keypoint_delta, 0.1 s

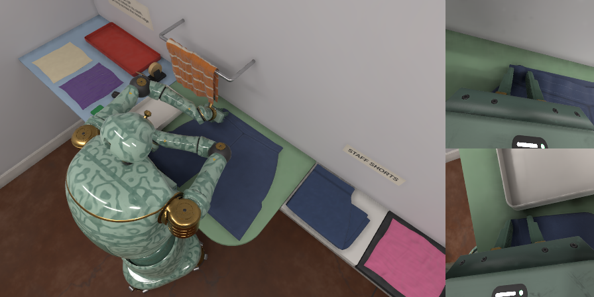R -375 1111 668, -38 87 32, 66 1 75, 31. L 0 1111 879, 51 64 58, 75 -1 -66, 26. Base. Camera 1129, 0 86 51, 100 1 0

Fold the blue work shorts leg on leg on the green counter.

R502502503503501504497501497 L503503499495501501502501496 B500500500
